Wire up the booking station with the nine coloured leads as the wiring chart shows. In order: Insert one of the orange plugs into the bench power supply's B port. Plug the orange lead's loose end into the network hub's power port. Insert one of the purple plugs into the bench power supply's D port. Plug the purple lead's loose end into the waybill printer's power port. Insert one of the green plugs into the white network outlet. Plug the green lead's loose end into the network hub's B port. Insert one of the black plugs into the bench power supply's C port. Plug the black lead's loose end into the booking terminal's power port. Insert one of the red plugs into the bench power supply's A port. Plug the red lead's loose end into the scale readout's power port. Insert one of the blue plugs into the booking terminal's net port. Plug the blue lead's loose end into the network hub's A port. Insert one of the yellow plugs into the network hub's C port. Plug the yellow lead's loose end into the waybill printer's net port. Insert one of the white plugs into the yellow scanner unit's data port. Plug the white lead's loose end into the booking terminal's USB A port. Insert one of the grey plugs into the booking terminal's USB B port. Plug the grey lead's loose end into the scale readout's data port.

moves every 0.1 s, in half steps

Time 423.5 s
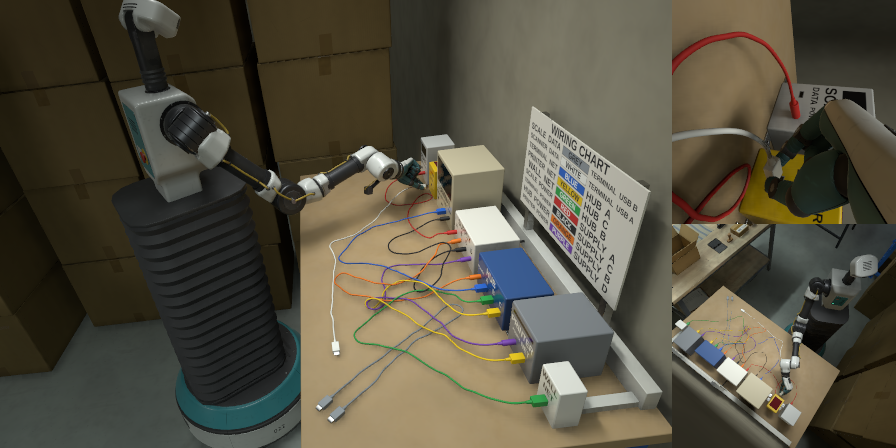C534 R555701606576565503502492600004t516532624i516559626m507545563r490543556l477542551e446672552

R487496500511512481500t502519494i503484494
R496498501t502521493i503482493
R504496502502502496500t503518494i502483494
R506496501i501483493
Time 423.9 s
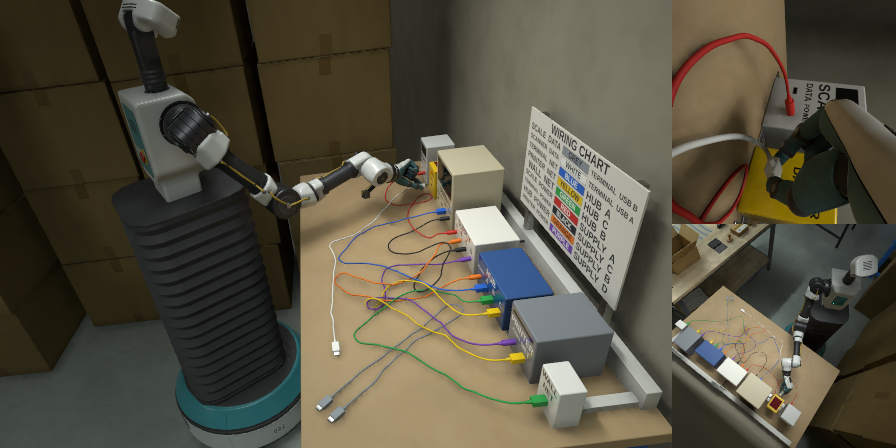C534 R555701606580560502506488599004t514533624i517560626m507545563r490543556l477542551e442675552

R503496500
R502496499
R500496500
R500498500
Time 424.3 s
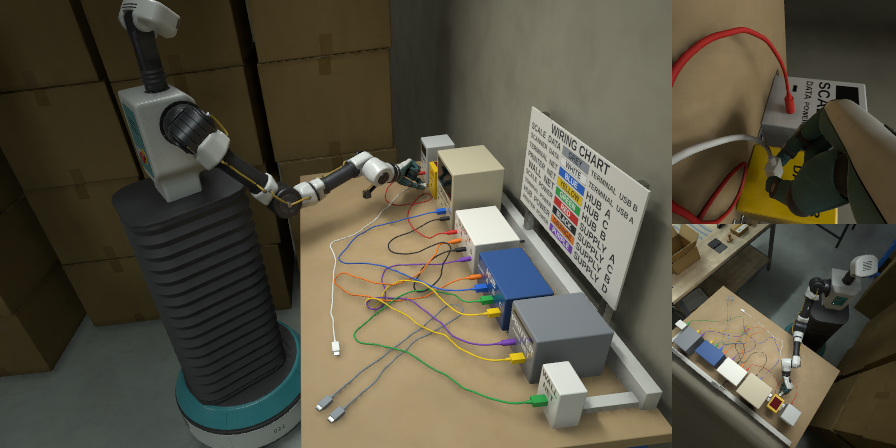C534 R555701606580560502506488599004t515533624i516560626m507545563r490543556l477542551e443674552

R501498502
R503498500
hold
hold
hold
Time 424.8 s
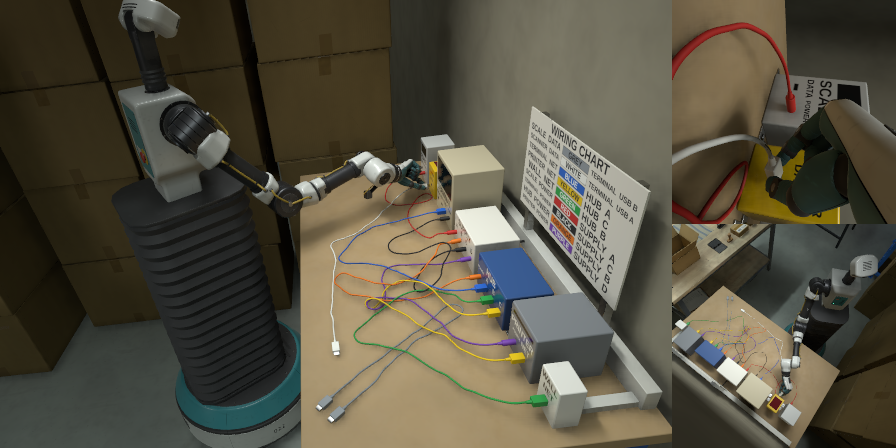C534 R556702606580560502506488599004t515533624i516560626m507545563r490543556l477542551e444674552

R500496500500492500500
R502496499500484500500
R506494498500486500500t503520493i503481493
R506496501t503518494i503483494
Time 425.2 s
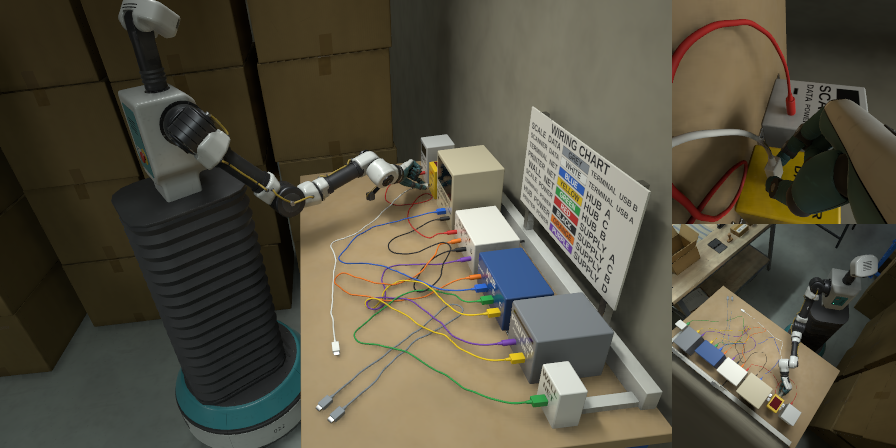C534 R557702606580560508499488599004t515533624i516560626m507545563r490543556l477542551e446672550

R506496501
R504496502
R504496502
R506496501t503520493i503481493
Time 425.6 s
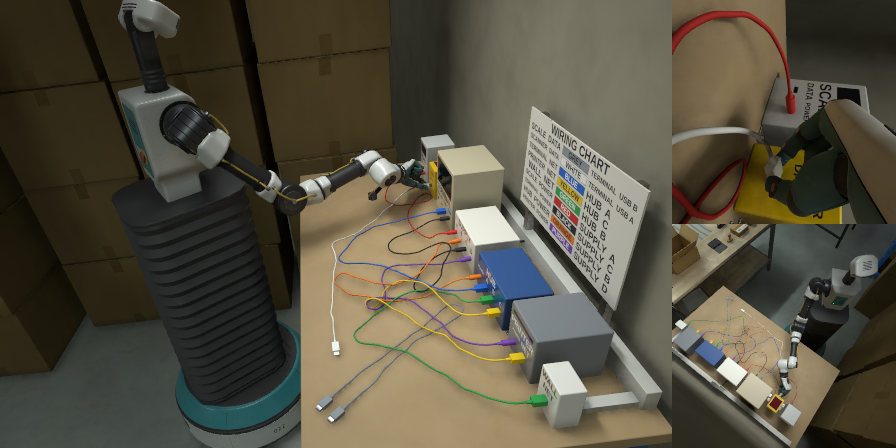C534 R558702606580560509498488599004t516533624i516560626m507545563r490543556l477542551e447671550

R506496501t503523491i504477491l501499500
R507496499t503527489i505474489
Rt503529487i506470486
R504496499t502531485i507467483
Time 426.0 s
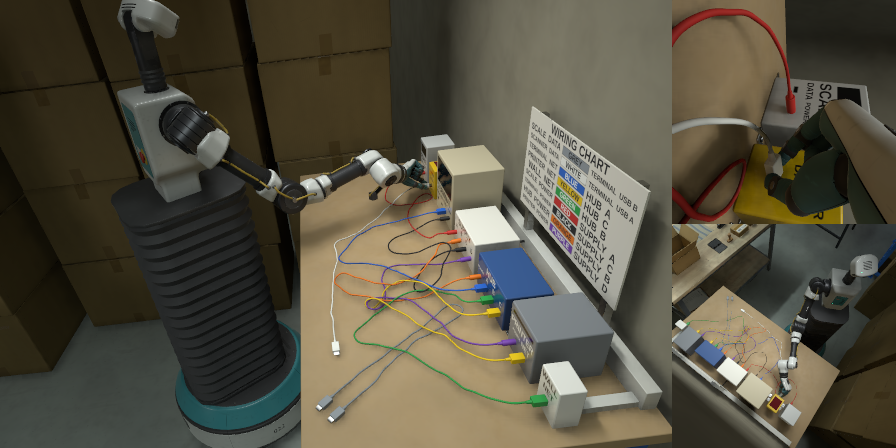C534 R559702606580560509498488599003t517535624i515560626m507545563r490543556l478542551e448670551

R493496498t502534483i508464480
R485496497
R484498500
Rt502528488i506470486r500500499
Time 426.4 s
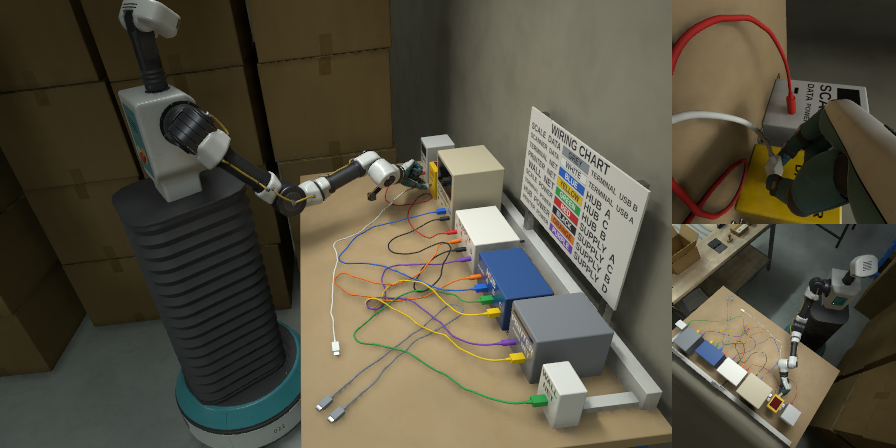C534 R557702606580560508498488599003t516535624i515560626m507545563r490543556l478542551e446672550

Rt502520492i504478491m500501499r500501499l500501499
Rt502516494i503482493
hold
R497496500
R494496499
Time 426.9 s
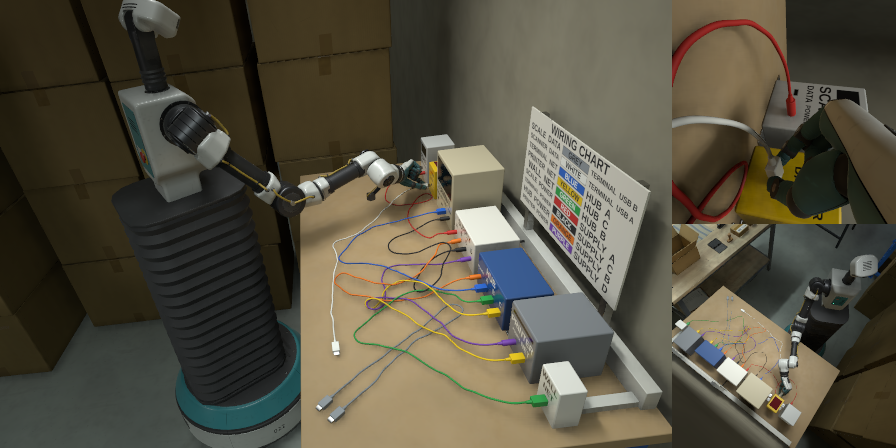C534 R557702606580560509498488599004t514533624i516560626m507546562r490544555l478543550e446672550

R487496500
R476496499
R474494500
R483496498
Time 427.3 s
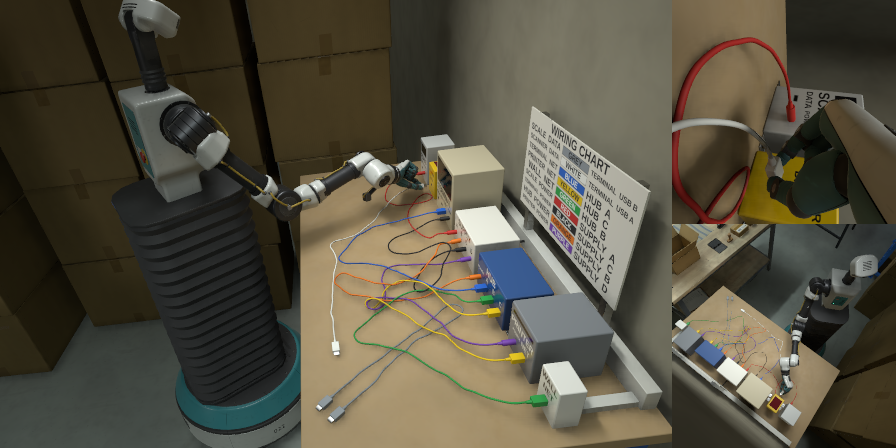C534 R553702606580560509498488599004t514533624i516560626m507546562r490544555l478543550e443675549

hold
hold
hold
hold
R508494501492494506500
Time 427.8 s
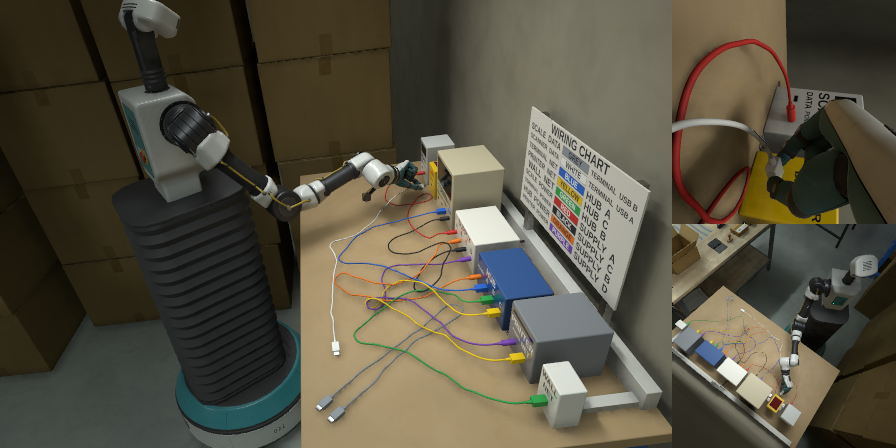C534 R553702606580560509498488599004t514533624i516560626m507546562r490544555l478543550e443675548

R518494501484486515500
R525490503481482521500t504519494i504481493m500499501r500499501l501499501
R522494503482484519500t504523492i504477491
R514492502489490512500t505526490i505474489
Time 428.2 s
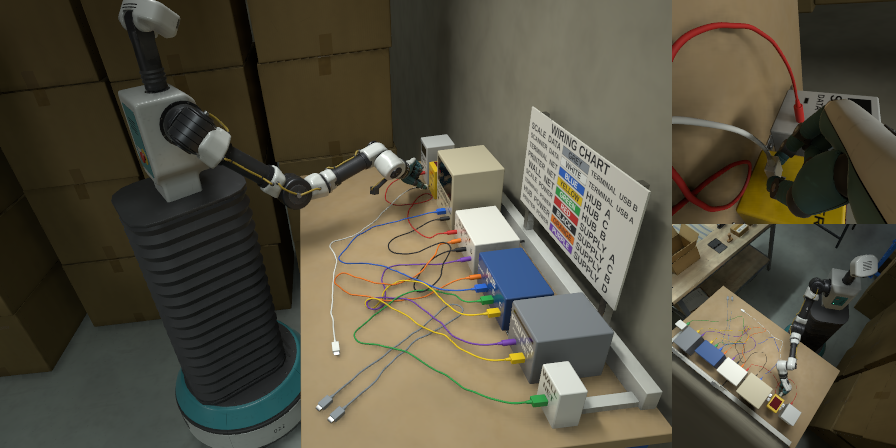C534 R558702606571570509488499599003t514534624i519560626m507545563r490543556l478542551e453666552

R507494499t505529487i502470485
R503496500t506521492i501477490m500500499r499501499l500501499
R507494499500500500500
R510494500t505525490i505474489
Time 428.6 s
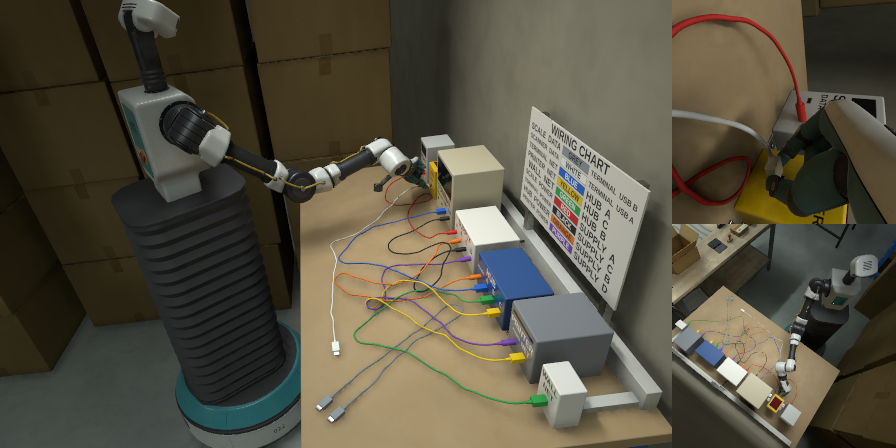C534 R558702606569572509486501599003t516534624i515560626m507545562r490544555l478542550e455663553

R512494498t504529487i506471486
R512496498t503532485i507468484m500500501l500499501
Rt502535482i507465481r500499500
hold
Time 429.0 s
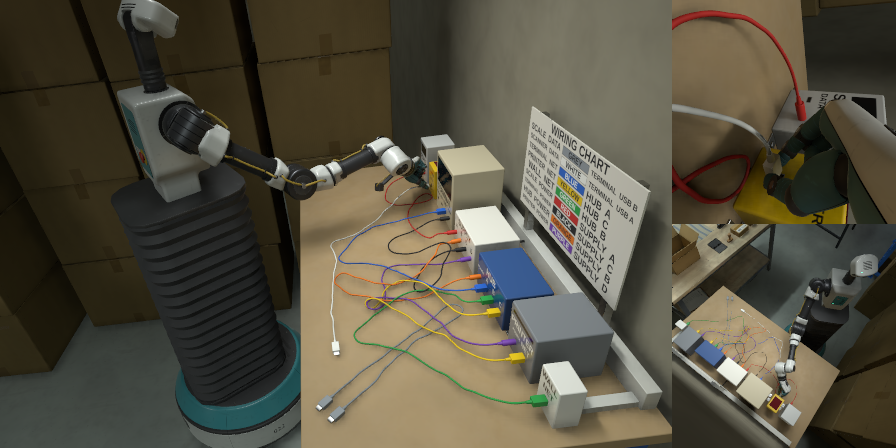C534 R559701606569572509486501599003t518535624i516560626m507545562r489544555l477542551e457661554

Rt501534483l501500500
hold
hold
R504498499
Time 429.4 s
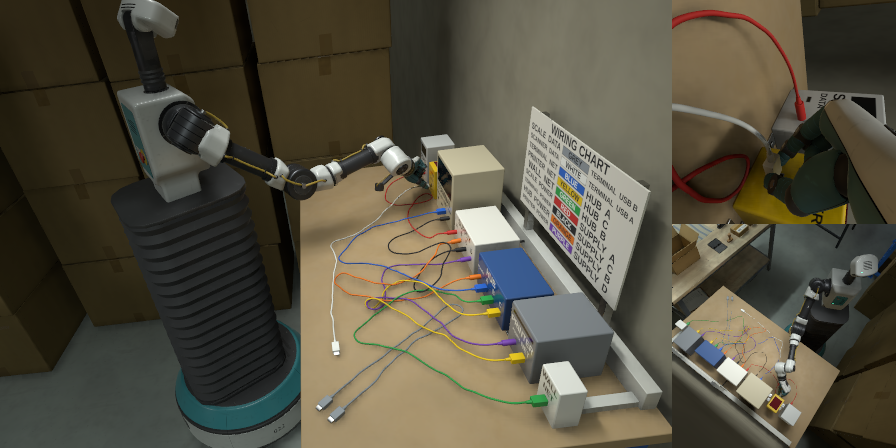C534 R559701606569572509486501599002t518535624i516560626m507545563r490543555l478542551e457661554

R499498498
R489498499
R484496500
Rt501531485i506467483
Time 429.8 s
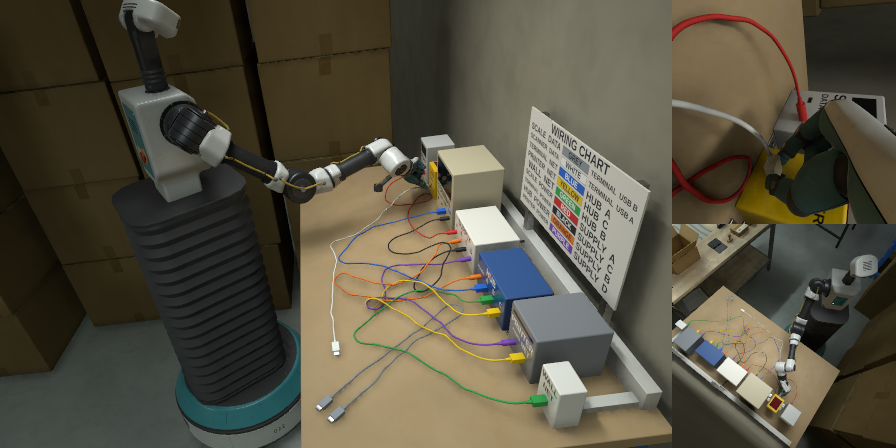C534 R558702606569572509486501599002t516535624i516560626m507545563r490543555l478542551e455664553

Rt500524490i504474488m500500499r500501500
R494494499t500516494i503482493r500501499l500501499
Rt502516495r500501500
Rt504516495
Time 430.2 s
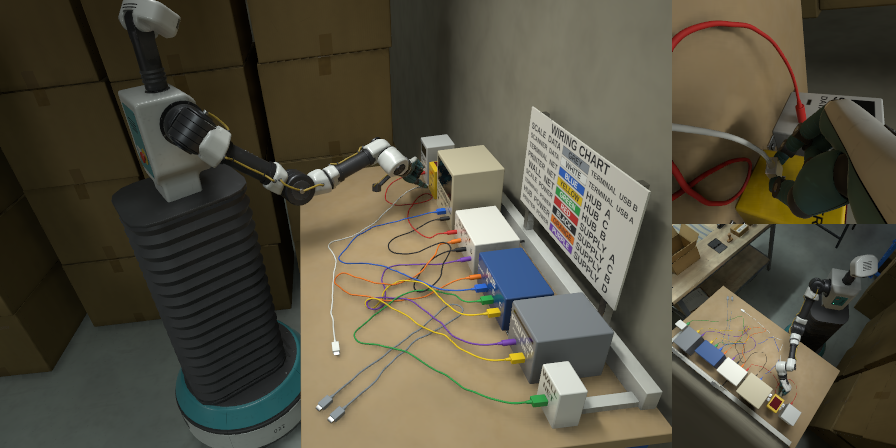C534 R557701606569571509487501599003t512534624i517560626m507545562r490544555l478543550e454665552

Rt505517494l501499501
R497496500502502499500
R494494499507514499500
R492494499513526497500
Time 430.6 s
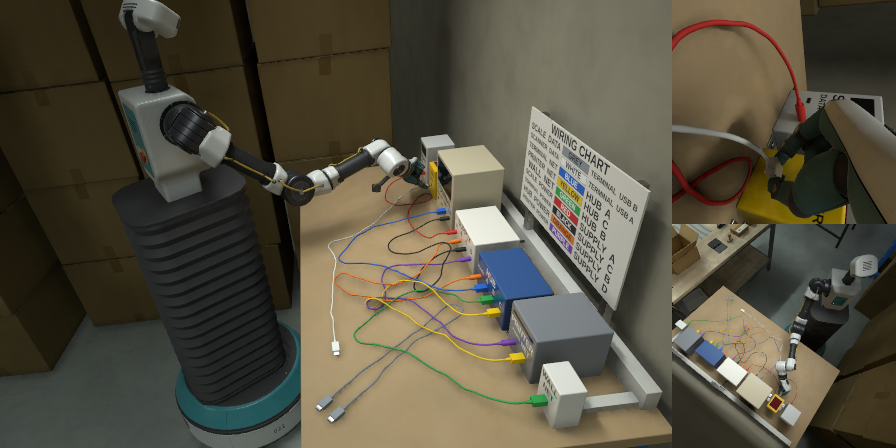C534 R557701605570571508490499600003t513534624i517559626m507545562r490544556l478542551e453666552

R496494501512522498500
R501496502t506520494i502481493m500500501r500499500
R506494501t506518494i502483493
R506496501
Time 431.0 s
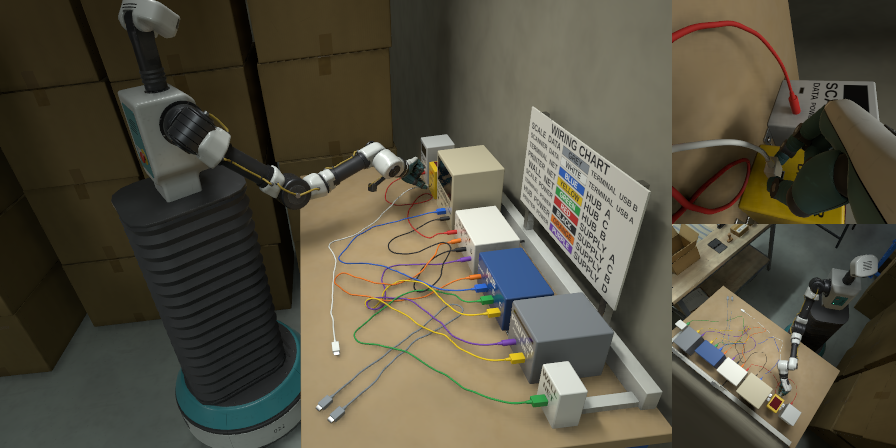C534 R558701605571571504500494600003t515534624i517560626m507545562r490543556l478542551e451668552

R506494501
R506494501t503518494i501483494
R503496500
hold
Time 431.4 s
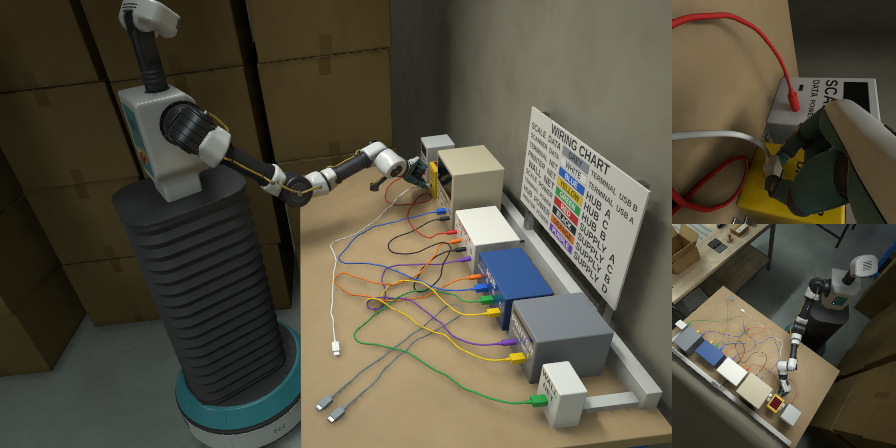C534 R559701605571571505500494600004t516534624i516560626m507545563r490543556l478542551e452666553

Rt502521492i503478491
Rt502524490i504475489
Rt503527488i506471487
Rt503530486i506469485
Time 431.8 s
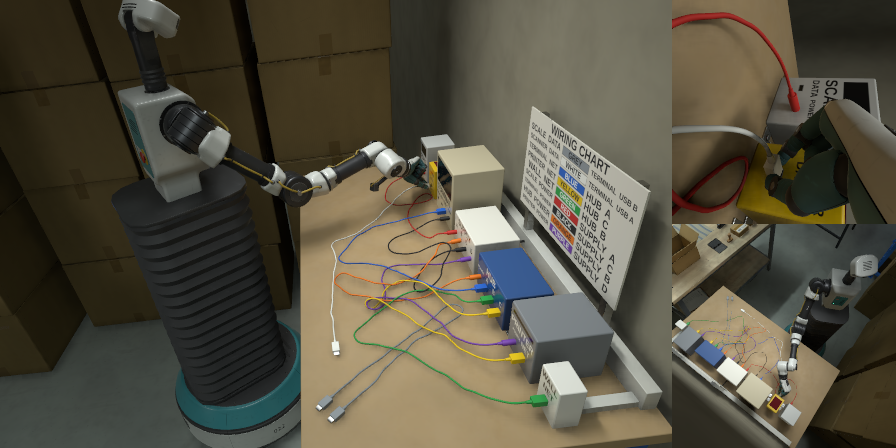C534 R559701606571571505500494600003t517535624i516560626m507545563r490543556l478542551e452666553

Rt504533484i507465482
Rt504534483i508464481
R502496499
R504496502499498498500t503534483
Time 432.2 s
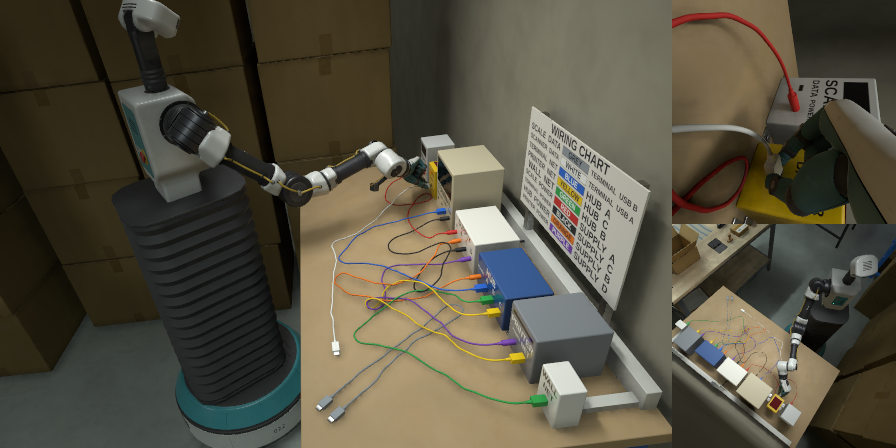C534 R559701606571571505500494600002t517535624i515560626m507545563r490543556l478542551e452666553

R507494502
R508494501
R510496500
R512498498
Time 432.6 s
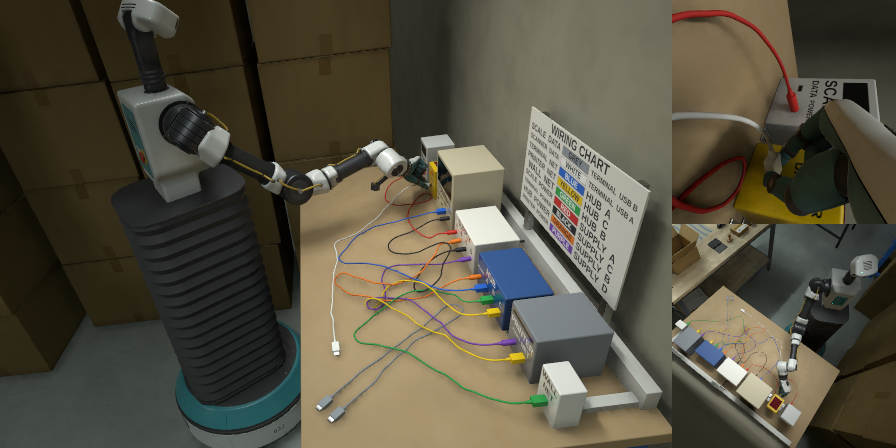C534 R560701606571571505499494600002t520536624i515560626m507545563r490543556l478542551e453665554

R513498497t499532484
R515498496
R516498498t496531484
R516498498
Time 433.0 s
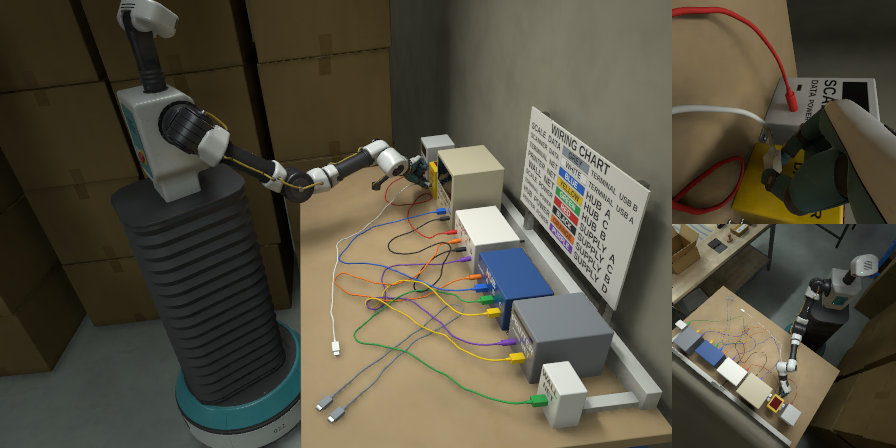C534 R560701606570571505498494600001t522537623i515561626m507545563r490543556l478542551e454664554

R515498496499500498500t494531485i508463480
R515500496
R508502497t493530486
R496502495t498531485
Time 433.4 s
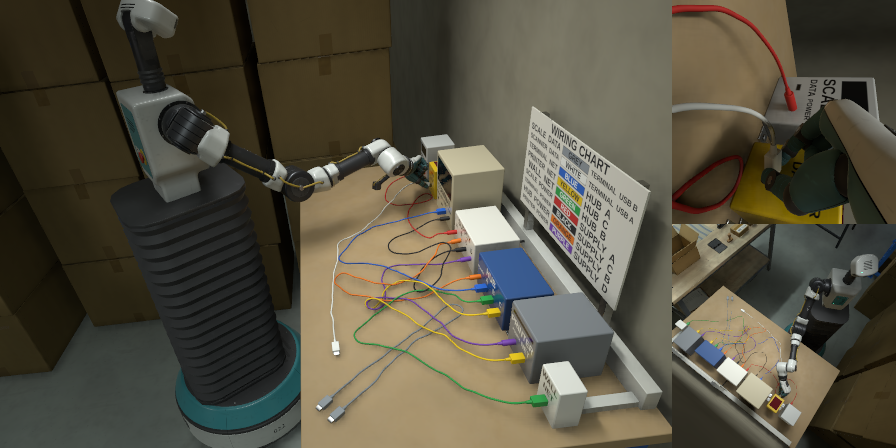C534 R560700606570571506498494600001t523537623i515561626m507545563r490543556l478542551e455663554

R493502495499502498500
R495498497
hold
hold
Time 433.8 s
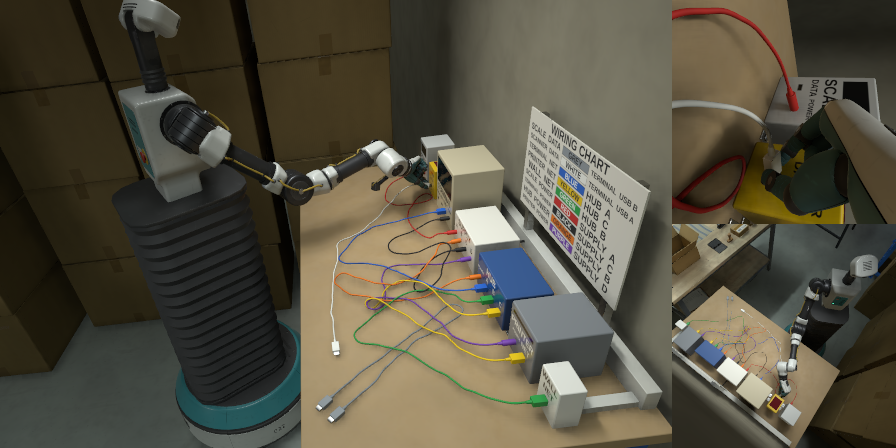C534 R560701606571571505499494600001t522536623i515561626m507545563r490543556l478542551e453665554

hold
R496498498
R493498498t497526489i506470486r500501499
R482498499t496518493i504477491m500501499l500501499
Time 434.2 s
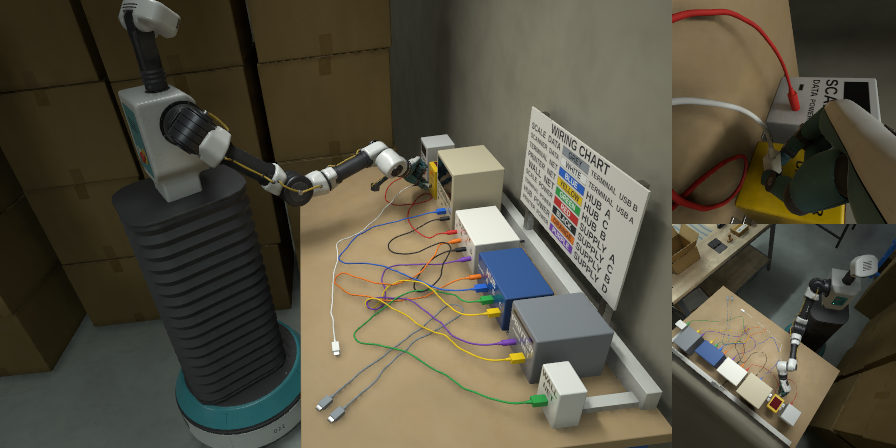C534 R559701605571571505499494600002t522536624i515560626m507545563r490543556l478542551e452666553

R473496498t496515495i503481493
R477496500i503482493
Rt499516494l500500501
hold
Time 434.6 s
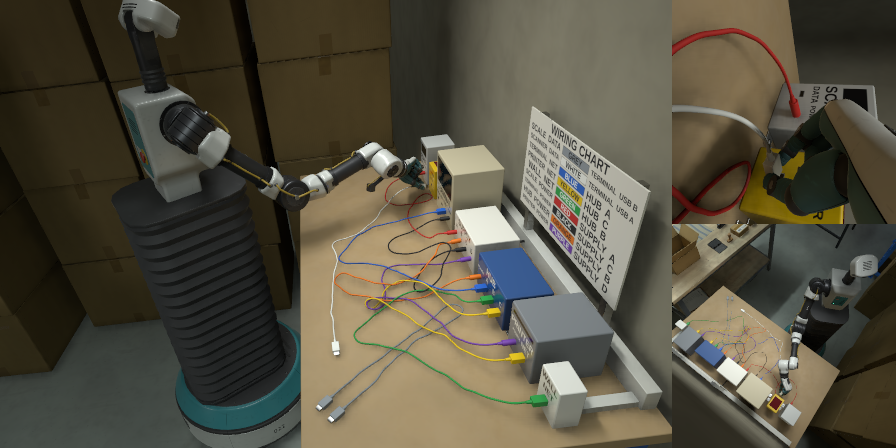C534 R556701605571570505499494600004t519534624i515560626m507546562r490544555l478542550e450669552

R498496501t501518494i503483494m500499501
hold
hold
hold
R496494501t502517494
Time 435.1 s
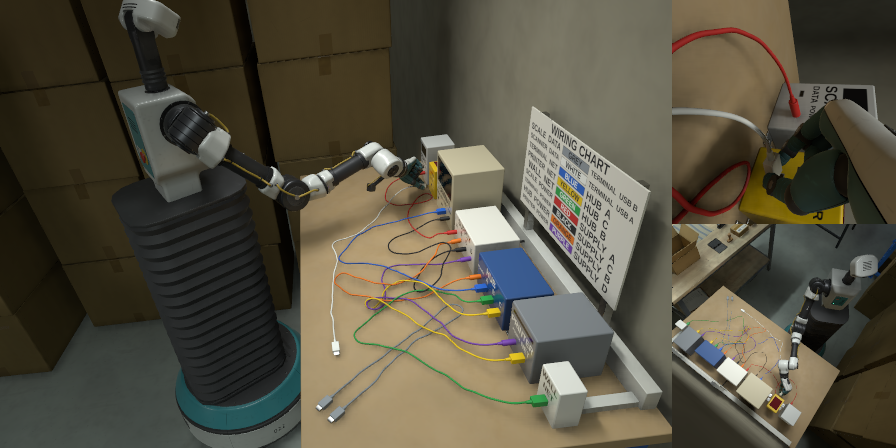C534 R556701605571571505499494600003t519534624i515561626m507545563r490544555l477542551e450669552

hold
hold
hold
R501496502494490499500
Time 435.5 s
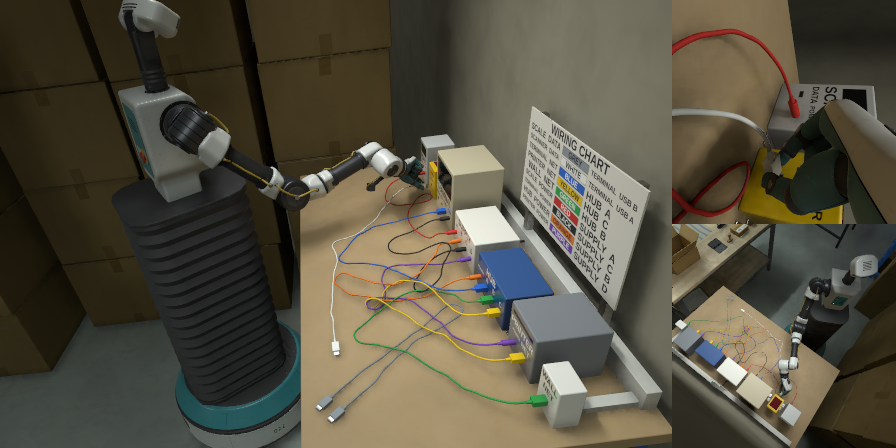C534 R556701606571571505499494600003t520534624i515560626m507545563r490544555l477542551e449669552

R504496502492482499500t502518493
R508496504489474499500
R508498504486474498500
R508496504486478498500t500519493i503481493
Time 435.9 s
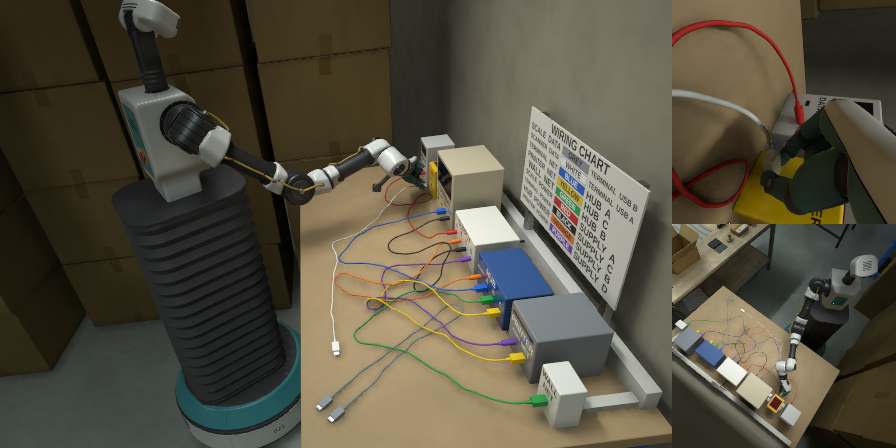C534 R558701606570570510484502599002t522535624i515561626m507545563r490544555l477542551e455664553

R504496502492484499500t500517494i503483494
R498494501497490500500
hold
hold
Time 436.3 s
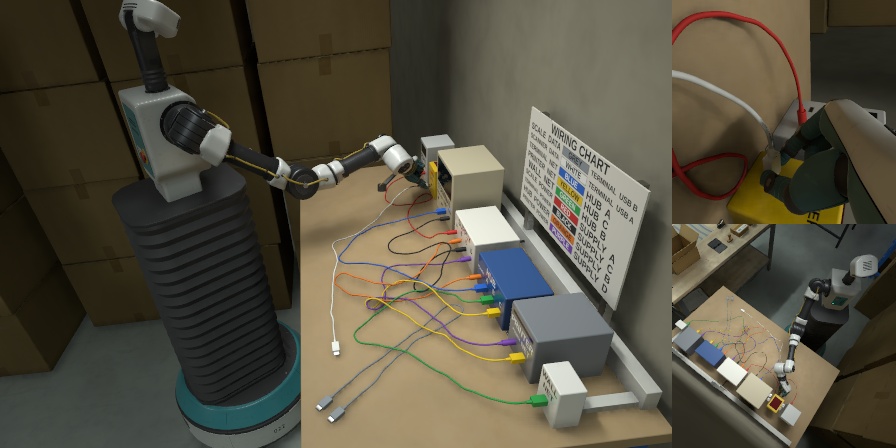C534 R558701607570571513476506597002t523535624i516561626m507545563r490544555l477542551e457661554

hold
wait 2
R500496500495492497500
R503494498491484495500
R505494496492486496500
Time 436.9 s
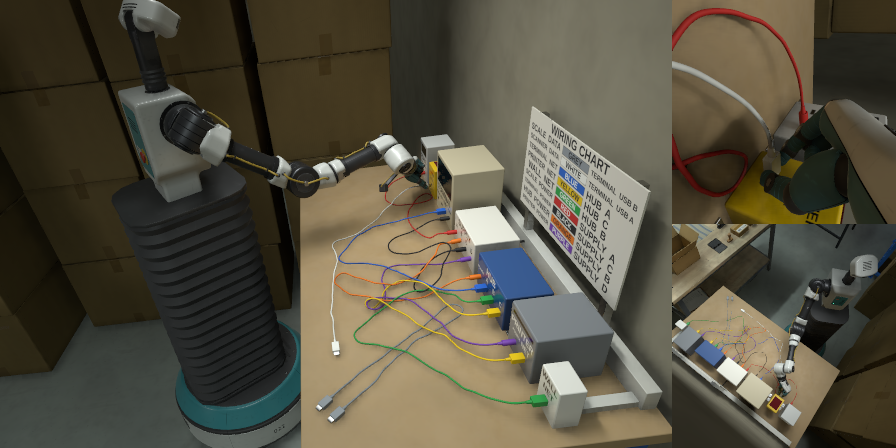C534 R559701607570570514471509595002t523535624i516561626m507545563r490544555l477542551e459659554

R504494499
R503496500
R506494501t499519493i503482494
R508496501t499522491i504478492r500499500
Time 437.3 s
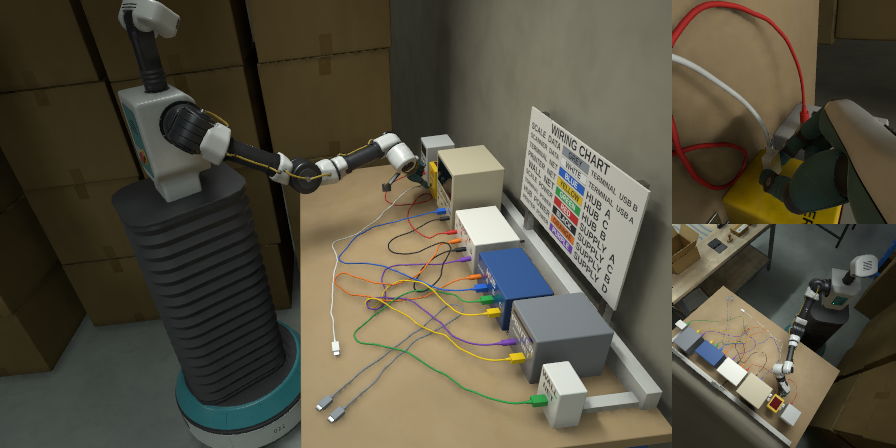C534 R560701607570570515468511594002t524536624i516561626m507545563r490544555l477542551e460656555

R510496500t499525489i504475489
Rt498527487i505470486
Rt498529486i504465483
R504498499t498531484i504462480
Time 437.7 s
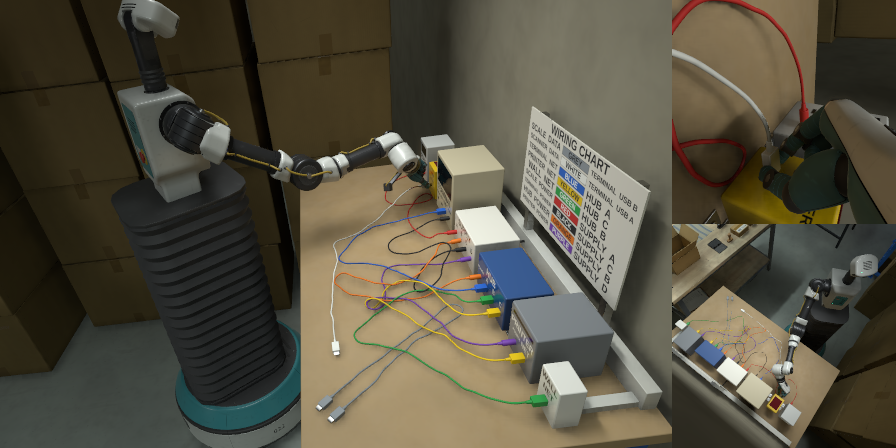C534 R561701607570570516468511594000t526538623i516561626m507545563r490543555l477542551e461655555

Ri508463481
Ri508464481
Rt497529485i508463481
R496496501
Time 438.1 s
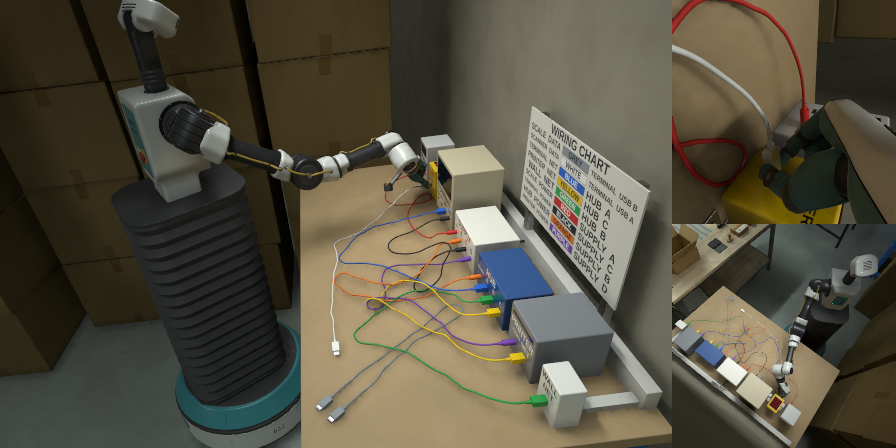C534 R561701607570570516468511594000t526539622i515561626m507545563r490543555l477542551e462654556

R480496503502500499500
R461498518503500500500
R447500542504500502500
R443498566506500501500t493523489i506470486r500501500
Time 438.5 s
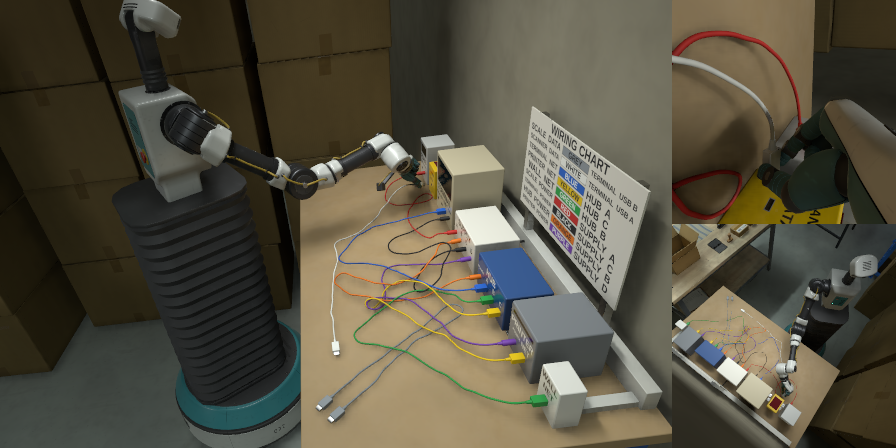C534 R554701612569570517468509594000t528539622i515560626m507545563r490543555l477542551e456661555

R443500579507500499500t491516494i504478491m500501499r500501499l501500499
R445502585508500501500t490512496i503482493
R449504587507500502500
R450506585507500502500t494515495r500500501
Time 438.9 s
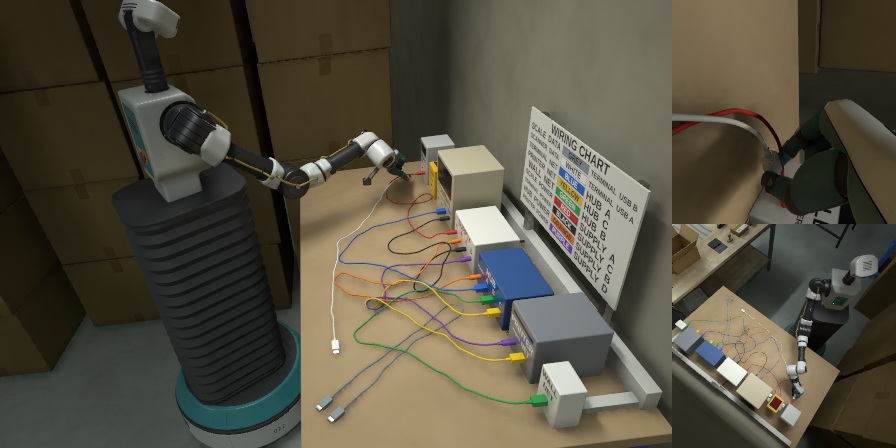C534 R544702629569570520468504595003t520534624i515560626m507546562r490544555l478542550e449665564

R449510587508500501500t496516495i504480493m500499501l500500501
R456518570
R474522544504500499500
R486524518
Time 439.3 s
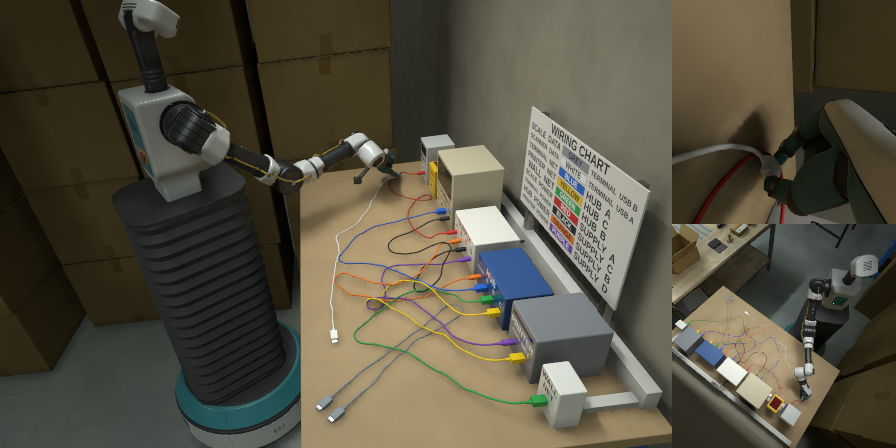C534 R537707642568569523468500595004t516533625i518559626m507545563r490544556l478542551e444665571

R494518505
R497510500
hold
Rt501520493i501479492
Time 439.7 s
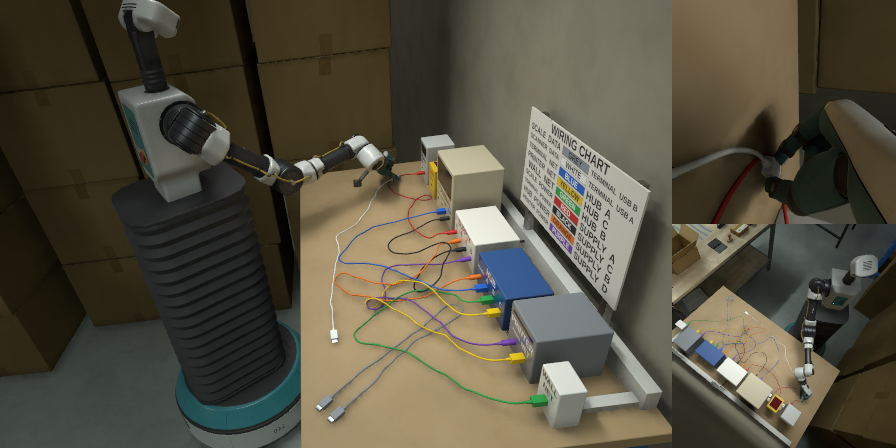C534 R536709642569569523468500595004t515533625i518559626m507545563r490544556l478542551e444665571

Rt502524491i502476490
Rt503528489i503473487
Ri505472487
Rt503521492i504479491m499500502r500499501l501499501
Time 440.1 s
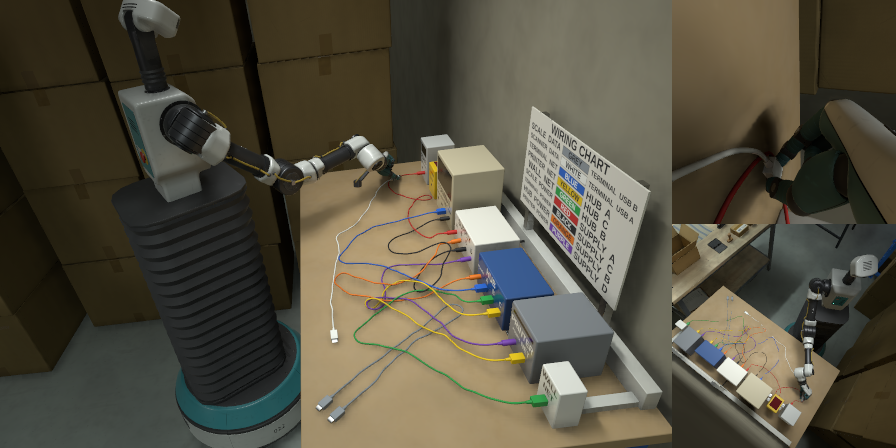C534 R536709642568569523468500595004t515533625i516559626m507545563r490544556l478542551e444665571

Rt501506497i501495497m500497504r500499504l501498504
Rt501494499i499508499m499499509r500496507l501498505
Rt500492500i498510500m500499506r500498508
Rt500491500i498511500m500500504
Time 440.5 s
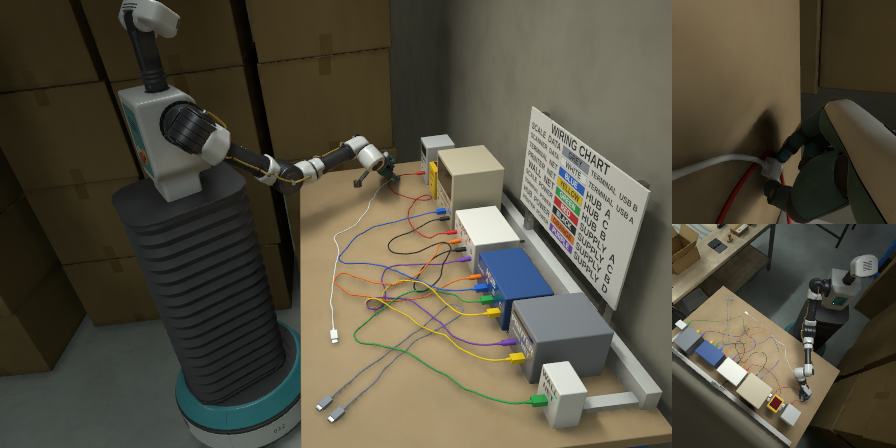C534 R536709642568569523468500595012t515527624i515565625m506543571r490540564l479540556e444665571

Rt500495500i499509500m500500502r500500502l500500502
Rt500499500i499506500m500500502r500500502
Ri500500501m500500502l500500502
Ri500497500m500500502
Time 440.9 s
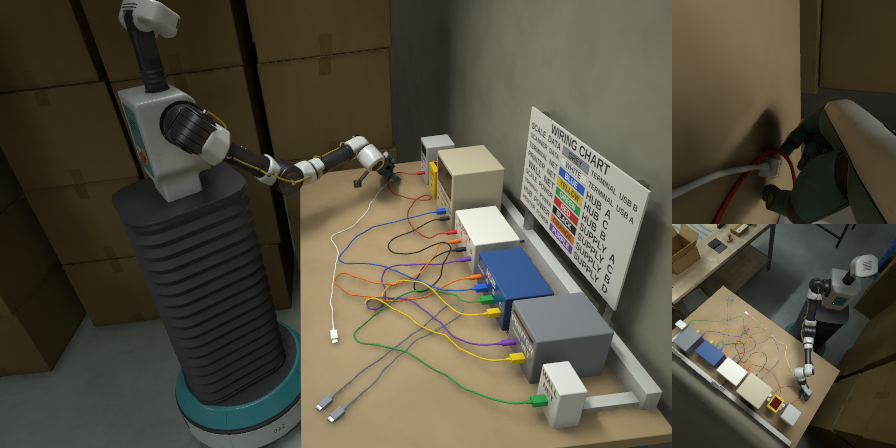C534 R536709642568569523468500595018t515524624i515572626m507543573r490540566l478540558e444665571

Rm500501502
Rl500499501
Ri500499500
hold
R498486501
R497466500
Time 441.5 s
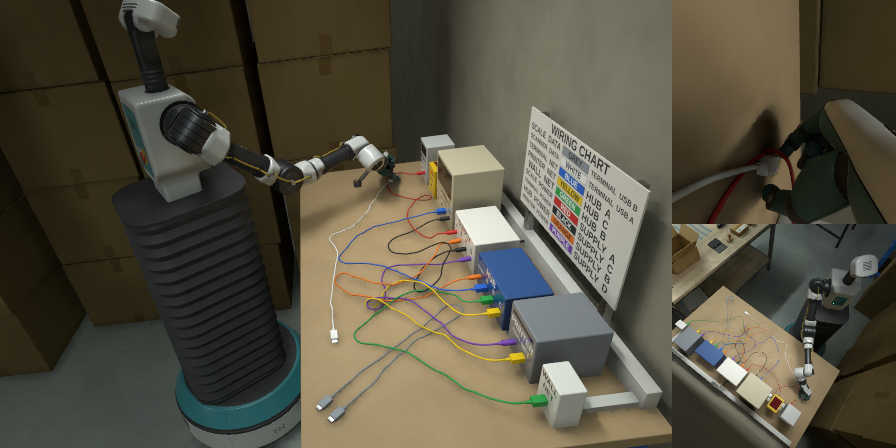C534 R537709642568569523468500595017t515525624i515569625m507544574r490540566l478539559e444665571

R496450501
R496446501
R498456501
R498474501
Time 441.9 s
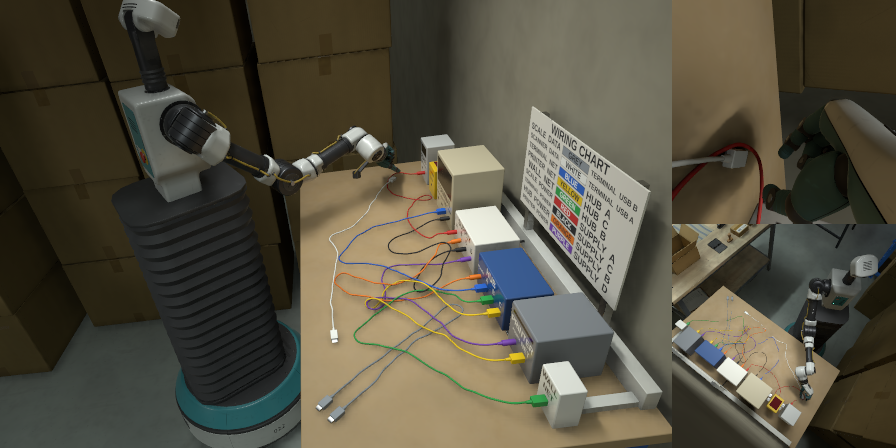C534 R536700642569569523468500595017t515525624i515569625m507544574r490540566l478539559e443665572

R497490500
hold
hold
R491512482
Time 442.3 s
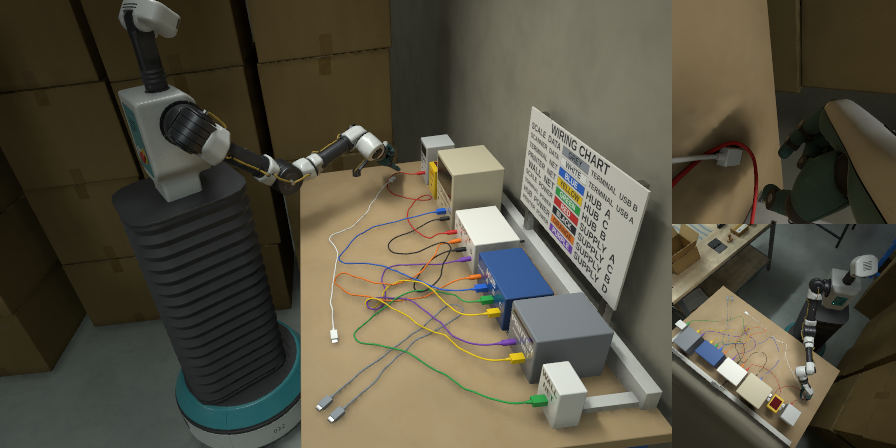C534 R536699642568569523468500595017t515525624i515569625m507544575r490540566l478539559e443665572

R484528467
R484536464
R489530473500500500500
R493522488
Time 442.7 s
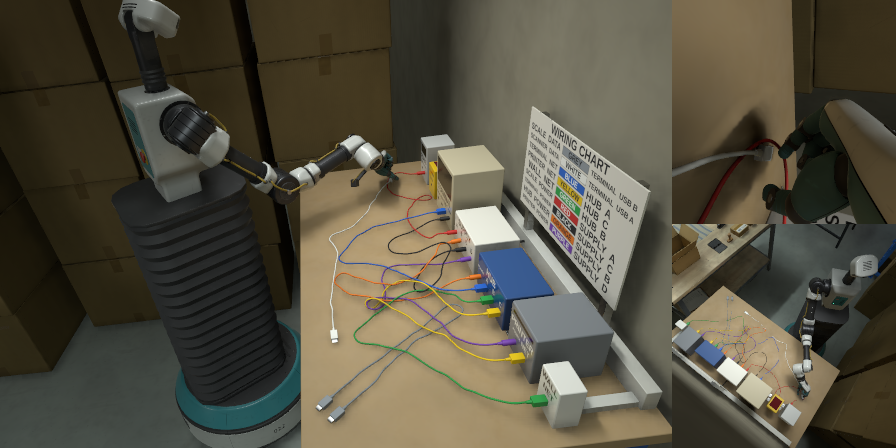C534 R534706635568569523468500595017t515525624i515569625m507544575r490540566l478539559e440670567

R496514495
R502504496
R504500489
R510498477
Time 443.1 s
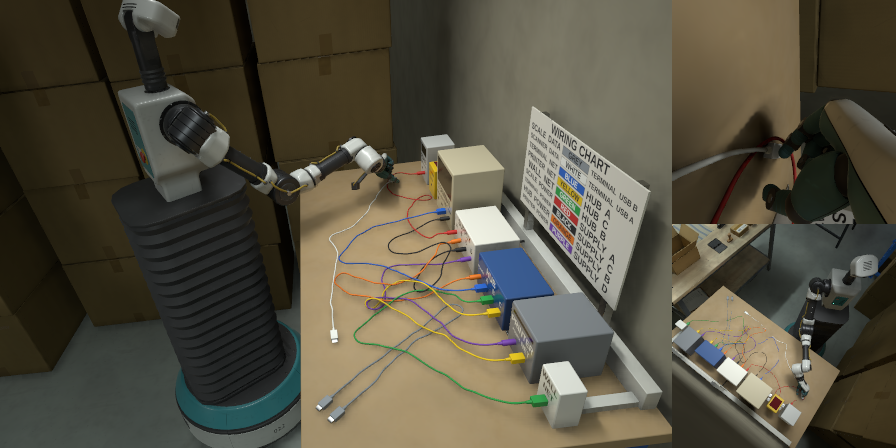C534 R535707634568569523468500595017t515525624i515570625m507544575r490540566l478539559e441670566

R515498468
R515498468
R510496477
R504490489500500500500
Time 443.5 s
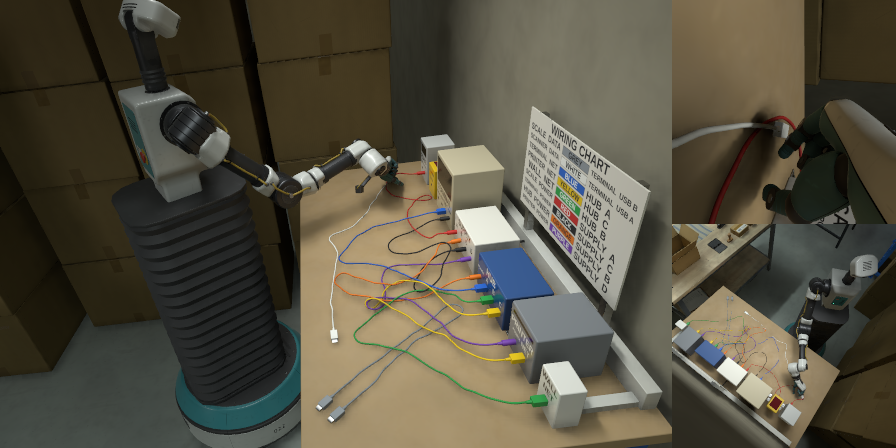C534 R538708628568569523468500595017t515525624i515569625m507544575r490540566l478539559e443671562

R499482498
R495470504
R491462505
R490460503
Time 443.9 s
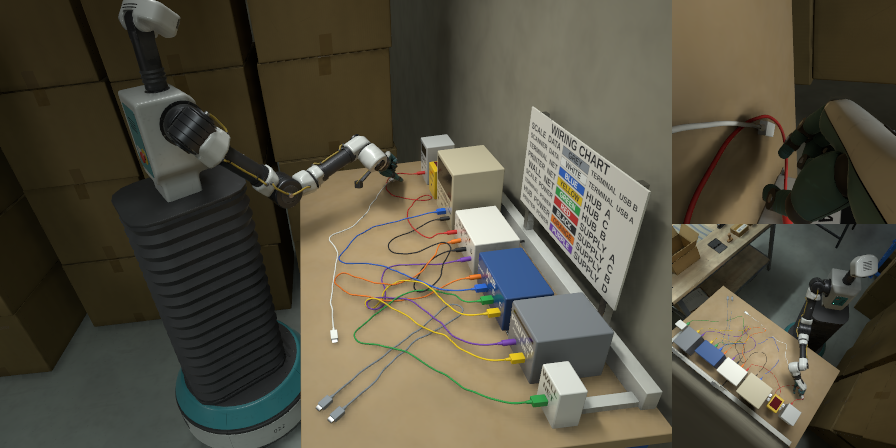C534 R537702628568569523468500595017t515525624i515569625m507544575r490540566l478539559e443671562

R490464503
R492476503
hold
hold
hold
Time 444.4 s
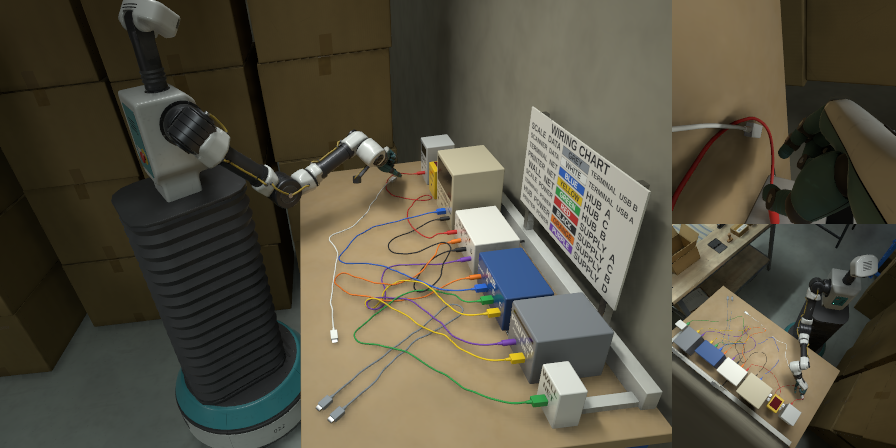C534 R536699629568569523468500595017t515525624i515569625m507544575r490540566l478539559e442671562

R492504512
R484512525
R477524536
R476530537
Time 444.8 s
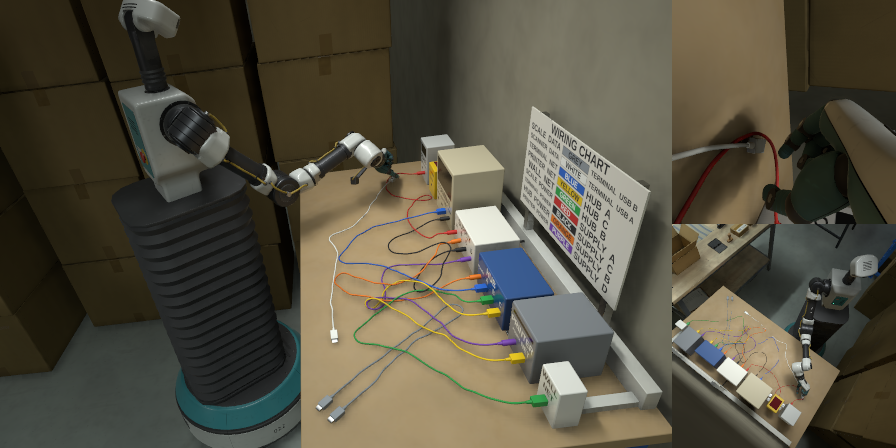C534 R534702633568570523468500595017t515525624i515569625m507544575r490540566l478539559e440671565

R481528525
R490520510
R497512500
R497510500
